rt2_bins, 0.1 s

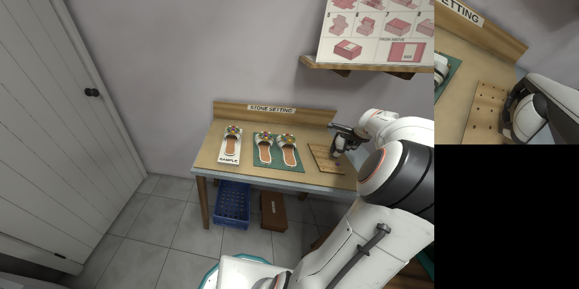R 667 -318 850, 0 0 -100, 92 -39 0, 0, tips 24 50 155, 27 77 156, 9 62 95, -14 58 85, -30 57 76. Base. Camera 25 170 1364, 76 14 -64, 18 -98 0

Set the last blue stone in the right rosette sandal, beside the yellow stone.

0 128 128 132 128 128 128 255 128 128 128 128 128 128 128 129 127 128 128 127 128 128 128 128 128 128
